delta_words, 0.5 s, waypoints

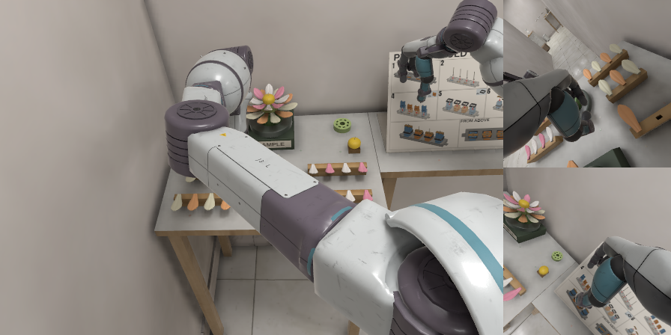R 357 679 902, 0 100 0, -25 0 97, 46, tips 22 12 153, 22 103 155, 8 54 93. L -117 829 873, 13 99 5, 14 -7 99, 5, tips 24 -40 133, 27 -77 135, 9 -54 92. Base. Camera 928, -8 72 69, 99 11 0

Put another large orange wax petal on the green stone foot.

R right 0 tipaway 0 close 1t500500500i500500500m500500500 L left 37 down 14 away 39 tipaway 1 cw 48 tipleft 7 open 1t500500500i499500500m500500500 B500500500
